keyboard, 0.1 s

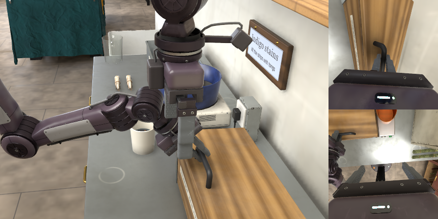R 22 293 481, 0 100 0, 15 0 -99, 110. L 101 538 759, 66 75 10, 74 -67 11, 14. Camera 749, 0 47 88, 100 -1 0

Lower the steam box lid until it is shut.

L> a1 w1 z22
